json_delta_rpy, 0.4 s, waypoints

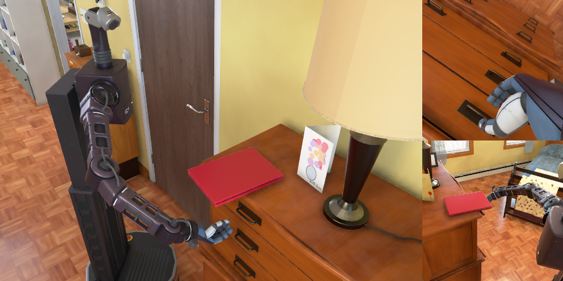R 562 -453 1134, 83 52 19, 16 10 -98, 28, tips 12 19 104, 17 59 105, 3 60 105, -10 60 102, -23 62 92. Camera 594 -1233 1998, -9 82 -56, 99 11 0

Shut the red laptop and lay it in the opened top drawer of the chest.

{"arm": {"position": {"x": 49.1, "y": 45.8, "z": -9.6}, "rotation": {"roll": -0.2, "pitch": 0.1, "yaw": 0.0}, "thumb": {"thumb_x": 0.0, "thumb_y": -0.2, "thumb_z": -0.4}, "index": {"index_x": 0.0, "index_y": 0.2, "index_z": 0.0}, "middle": {"middle_x": 0.0, "middle_y": -0.5, "middle_z": -0.7}, "ring": {"ring_x": 0.0, "ring_y": 0.2, "ring_z": 0.0}, "little": {"little_x": -0.1, "little_y": -0.2, "little_z": 0.0}}}
